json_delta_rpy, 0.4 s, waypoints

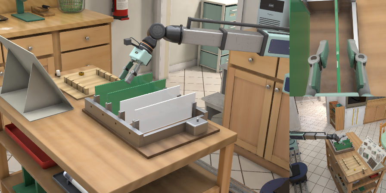R 833 -428 130, 67 -3 -74, -4 -100 0, 34. Base. Camera 1719 788 688, -58 -71 -39, -78 63 1

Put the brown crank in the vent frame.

{"arm": {"position": {"x": -20.4, "y": 1.1, "z": 100.3}, "grip": 0.34}, "base": {"forward": 0.0, "left": 0.2, "turn_left": 0.0}}
